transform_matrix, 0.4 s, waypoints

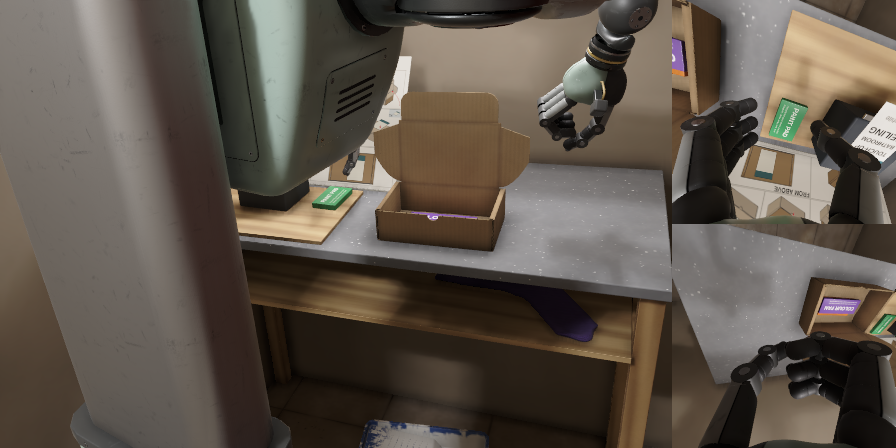R 632 -161 201, 13 31 -94, -43 87 23, 0, tips 0 -1 145, 23 11 109, 0 11 108, -23 11 108. L 572 295 115, 0 1 -100, -42 91 1, 61, tips 0 41 145, 23 -38 146, 0 -38 146, -23 -39 147. Base. Camera -403 -446 594, 71 54 -45, 56 -82 -9
right matrix: -0.891 -0.434 0.134 0.632 -0.377 0.871 0.314 -0.161 -0.253 0.229 -0.940 0.201; gripper: 0.000; thumb: 0.000 -0.001 0.145; index: 0.023 0.011 0.109; middle: 0.000 0.011 0.108; ring: -0.023 0.011 0.108
left matrix: -0.908 -0.418 0.003 0.572 -0.418 0.908 0.009 0.295 -0.006 0.007 -1.000 0.115; gripper: 0.061; thumb: 0.000 0.041 0.145; index: 0.023 -0.038 0.146; middle: 0.000 -0.038 0.146; ring: -0.023 -0.039 0.147
base: 0.000 0.000 0.000

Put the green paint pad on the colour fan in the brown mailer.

right middle: 0.000 0.011 0.109; ring: -0.023 0.011 0.109
left matrix: -0.985 -0.170 0.006 0.617 -0.170 0.985 0.010 0.322 -0.008 0.009 -1.000 0.080; thumb: 0.000 0.040 0.145; middle: 0.000 -0.039 0.146; ring: -0.023 -0.038 0.147
